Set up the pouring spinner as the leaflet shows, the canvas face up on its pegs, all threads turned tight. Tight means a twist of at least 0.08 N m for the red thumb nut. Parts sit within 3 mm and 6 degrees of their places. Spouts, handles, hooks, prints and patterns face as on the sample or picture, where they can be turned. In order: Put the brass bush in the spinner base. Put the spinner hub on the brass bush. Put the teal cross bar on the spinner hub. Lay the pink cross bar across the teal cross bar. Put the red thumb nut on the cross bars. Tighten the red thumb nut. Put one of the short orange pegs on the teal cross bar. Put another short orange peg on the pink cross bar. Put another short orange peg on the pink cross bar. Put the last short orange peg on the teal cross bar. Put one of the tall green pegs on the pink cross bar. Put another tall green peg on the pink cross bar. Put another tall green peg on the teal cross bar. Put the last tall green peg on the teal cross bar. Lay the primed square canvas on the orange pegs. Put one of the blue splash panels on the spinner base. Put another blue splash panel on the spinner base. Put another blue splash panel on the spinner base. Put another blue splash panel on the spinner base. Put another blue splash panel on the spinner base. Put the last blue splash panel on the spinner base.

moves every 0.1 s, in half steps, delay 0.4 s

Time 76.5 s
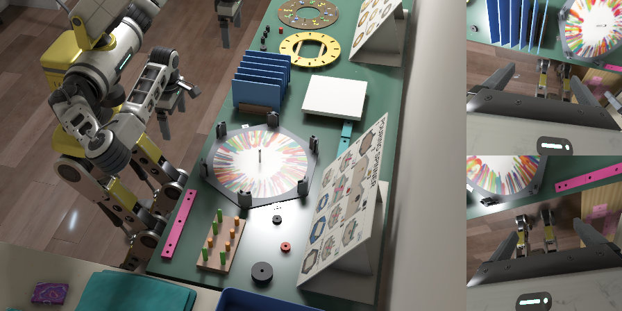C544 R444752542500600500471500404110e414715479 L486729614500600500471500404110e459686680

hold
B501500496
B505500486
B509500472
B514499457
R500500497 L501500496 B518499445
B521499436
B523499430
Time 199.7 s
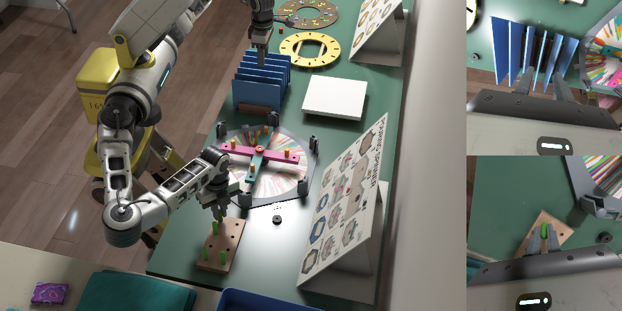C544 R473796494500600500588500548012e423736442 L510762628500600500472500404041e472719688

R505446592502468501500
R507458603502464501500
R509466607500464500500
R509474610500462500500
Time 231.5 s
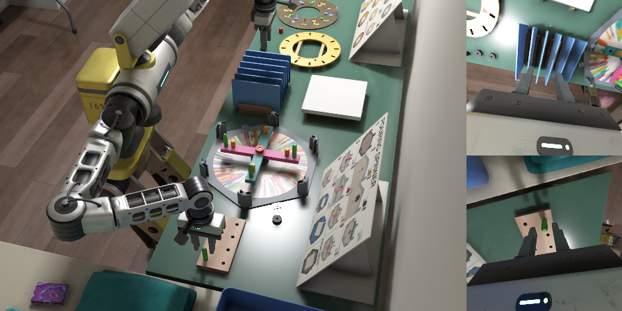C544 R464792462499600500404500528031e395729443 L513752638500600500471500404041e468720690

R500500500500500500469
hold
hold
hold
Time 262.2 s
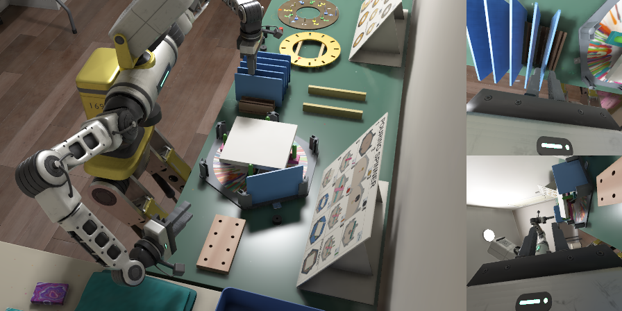C544 R457757470558500581500600500030e386702450 L501770625500600500471500404016e469721690

L501516498
L500528497502500501500
L501536498
L500532500
L500522500
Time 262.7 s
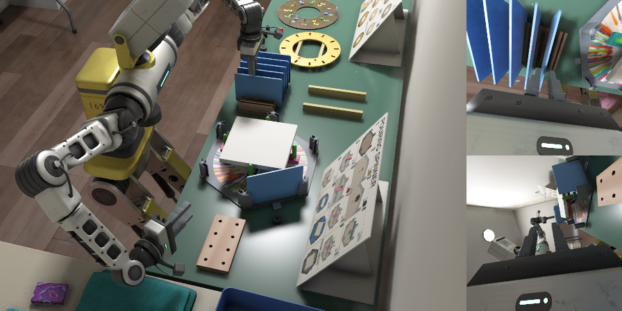C544 R457757470558500581500600500030e386702450 L501771625500600500471500404016e469722690

L500512500
hold
hold
L500498500500500500484
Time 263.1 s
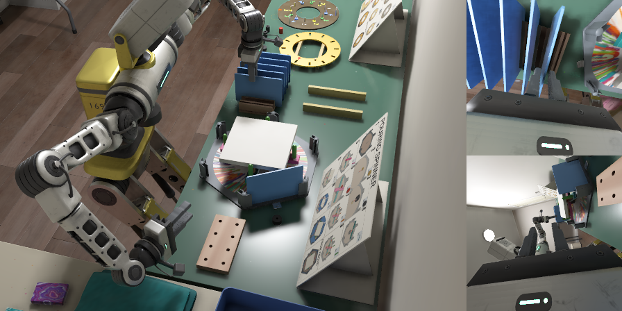C544 R457757470558500581500600500030e386702450 L501777625500600500471500404016e470723690

hold
hold
hold
L500498500
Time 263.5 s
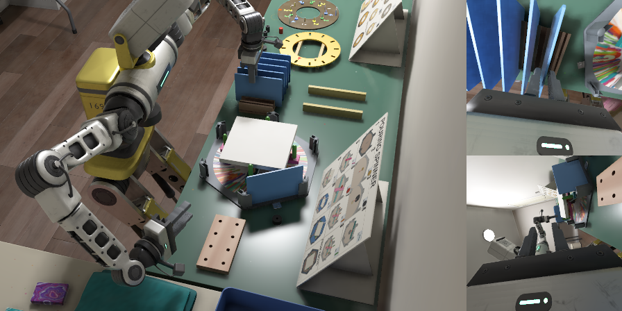C544 R457757470558500581500600500030e386702450 L501779625500600500471500404016e470723690

L500484500
L500466500
L500438497e500476497
L497416490500502500500
L490408464500506500500
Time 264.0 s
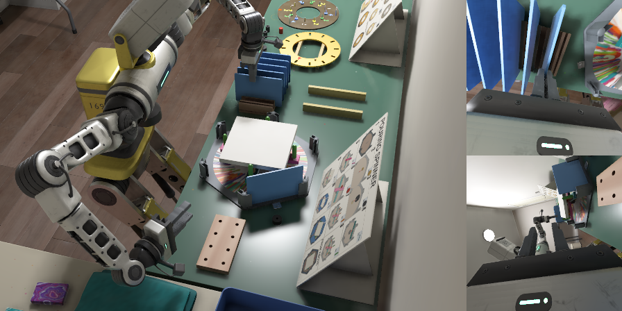C544 R457757470558500581500600500030e386702450 L501778625500600500471500404003e470723690

L480418437500510500500
L474438415501512498500
L470454401500514500500
L467466394500516500500
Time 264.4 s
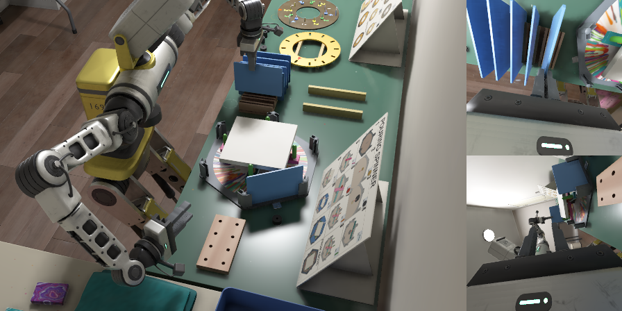C544 R457757470558500581500600500030e386702451 L501764624500600500470500404003e470719689

L467474392498518499500e554438410
L465482390497518500500e547442402
L465486390497516500500e542452396
L468492390497516500500e535462388
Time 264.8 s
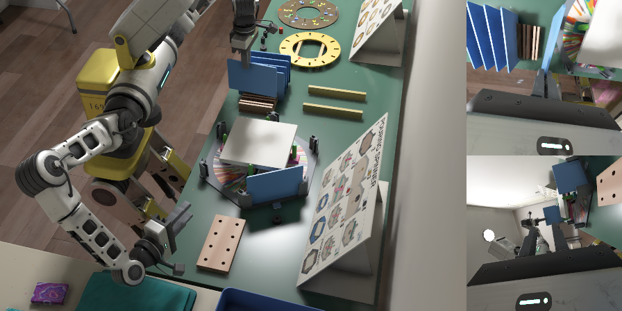C544 R457757470558500581500600500030e386702451 L495751605500600501461501408003e481707677

L468494387498518499500e527468385
L467498389500518500500e520474382
L467502389499516502500e511482383
L468506390497516500500e505490385
